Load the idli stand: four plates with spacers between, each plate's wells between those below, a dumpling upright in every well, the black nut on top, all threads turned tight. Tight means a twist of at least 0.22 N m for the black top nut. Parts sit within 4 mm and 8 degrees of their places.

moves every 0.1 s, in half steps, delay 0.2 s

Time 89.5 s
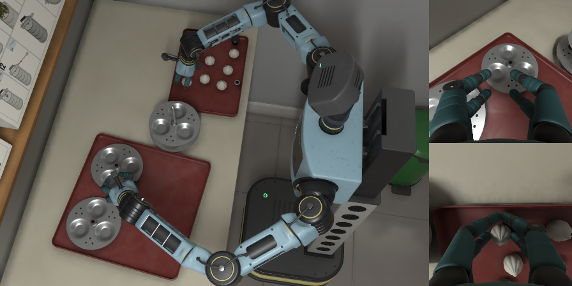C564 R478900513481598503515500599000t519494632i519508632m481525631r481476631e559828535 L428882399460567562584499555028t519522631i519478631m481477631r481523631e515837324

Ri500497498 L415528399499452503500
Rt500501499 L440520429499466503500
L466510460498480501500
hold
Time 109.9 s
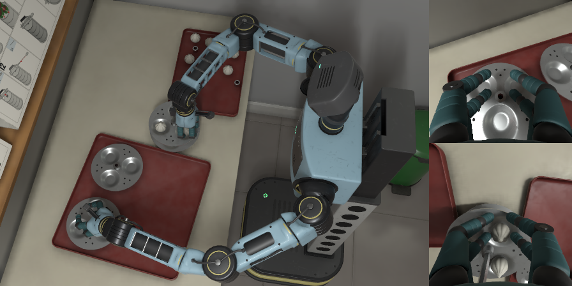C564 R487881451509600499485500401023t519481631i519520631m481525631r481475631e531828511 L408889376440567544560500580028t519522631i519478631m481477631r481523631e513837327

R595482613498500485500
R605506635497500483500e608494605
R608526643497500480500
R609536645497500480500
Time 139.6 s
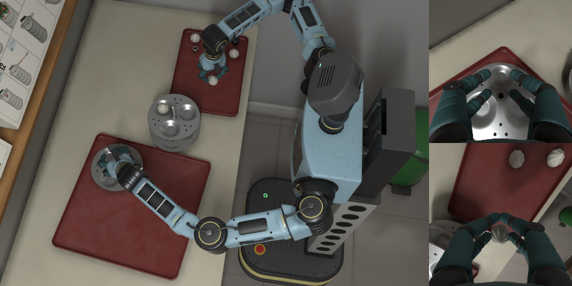C564 R503871499498600509597500525000t519493631i519506631m481521631r481477631e569816540 L423888426458567561582500557029t519522631i519477631m481477631r481523631e507839347

R436460352500626500500e370466406
R441498376500600500500
R452532410499570503500
R469554449499538503500
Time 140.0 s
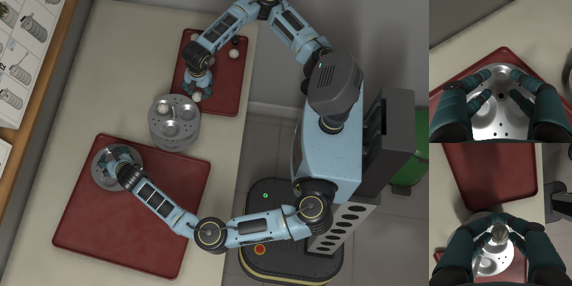C564 R494863478504600509594499465000t519493631i519506631m481521631r481477631e547810527 L423888426458567561582500557029t519522631i519477631m481477631r481523631e507839347

R482554478
R494538494
hold
Rt500501499i500497498
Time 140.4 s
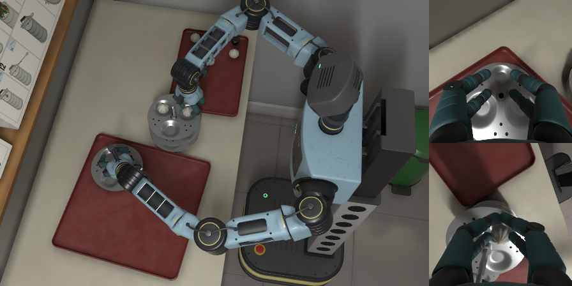C564 R488870467506600507578500438000t519493631i519506631m481521631r481477631e537811518 L423888426458567561582500557029t519522631i519477631m481477631r481523631e507839346

R502502499
hold
hold
Rt500502500i500496499
hold
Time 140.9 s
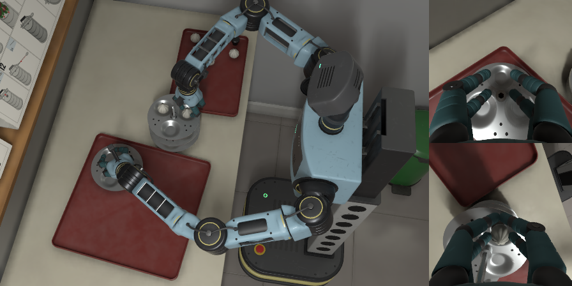C564 R487871466505600507578500438000t519492631i519505631m481521631r481477631e537812518 L423888426458567561582500557029t519522631i519477631m481477631r481523631e507839346

R503500501t500502499
Rt500502499
hold
R503498501
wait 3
R500502500
R500504500i500497498
Rt500497500i500503499m500498499r500502499
R503496501t500487501i500514501m500503500r500498500
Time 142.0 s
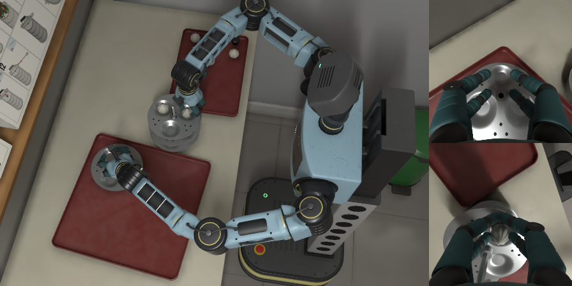C564 R488871467505600507578500438000t519492630i519505631m481521631r481477631e537812519 L423888426458567561582500557029t519522631i519477631m481477631r481523631e507839346

R507472503t500483501i500521501m500506500r500496500
R514450512500504500500t500484500m500506500r500496500
R525454548500516500500
R533472590500528500500
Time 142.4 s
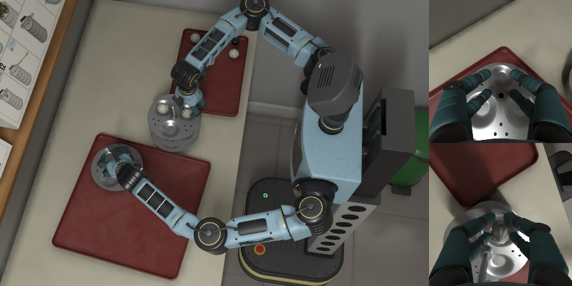C564 R487871467505600507578500438018t519481631i519516631m481523631r481475631e537812519 L423888426458567561582500557029t519522631i519477631m481477631r481523631e507839346

R537504627500540500500
R539528645500546500500
R539544652502550499500
R538548655502552499500
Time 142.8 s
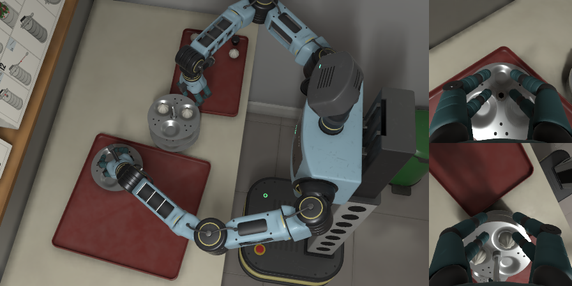C564 R491865475506600506572500431038t519472631i519527631m481528631r481473631e545811526 L423888426458567561582500557029t519522631i519477631m481477631r481523631e507839346

R536548656502552499500
R536548656502550499500e585516535
R536550656502550499500
R535550654502550499500
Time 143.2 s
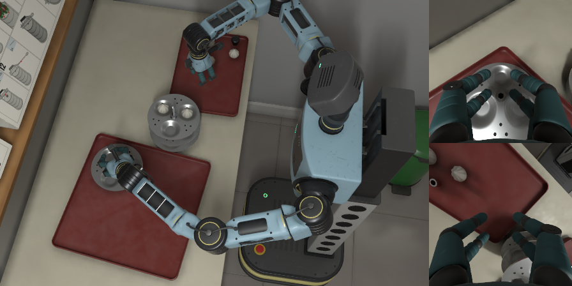C564 R497873502507600504548500412039t519472631i519527631m481528631r481472631e560816536 L423888426458567561582500557029t519522631i519477631m481477631r481523631e507839347

R535550654502552499500
R535550654503552501500
R536548651503550501500
R534546645503548501500
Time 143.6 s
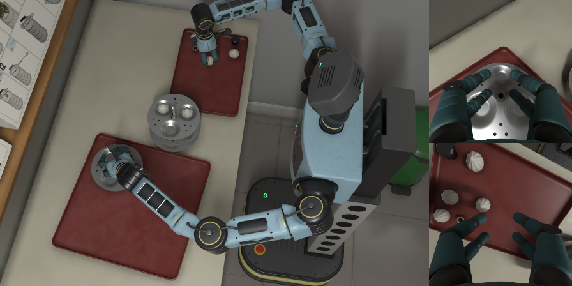C564 R501880524509600501525499403039t519472631i519527631m481528631r481472631e572818540 L424888426458567561582500557029t519522631i519477631m481477631r481523631e507839347

R531538624503540501500
R524528598503532501500
R515516559503520501500
R506508529
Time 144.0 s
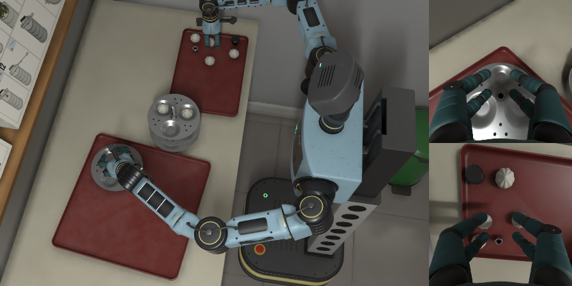C564 R507889550509600499495499400039t519472631i519527631m481528631r481472631e577820541 L424888426458567561582500557029t519522631i519477631m481477631r481523631e507839347

hold
hold
hold
hold
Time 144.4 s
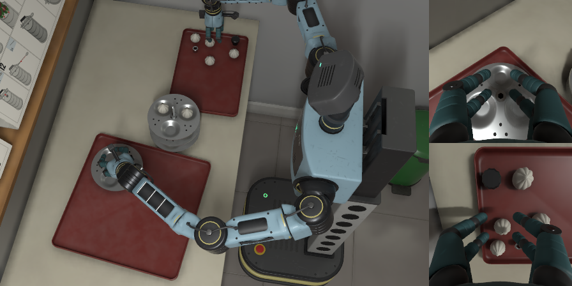C564 R509891558509600498487500401039t519472631i519527631m481528631r481472631e577821541 L424888426458567561582500557029t519522631i519477631m481477631r481523631e507839347

hold
hold
R500496496
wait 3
R499516494
